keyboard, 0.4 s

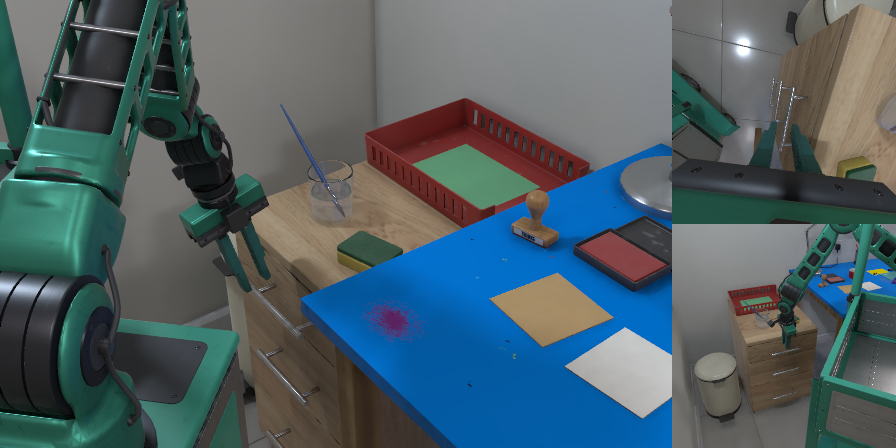R -176 912 1240, 23 97 5, 80 -22 56, 27. Camera 1013, -2 55 84, 100 4 0

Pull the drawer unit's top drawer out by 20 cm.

> d13 f34 w1 k1 e1 l2
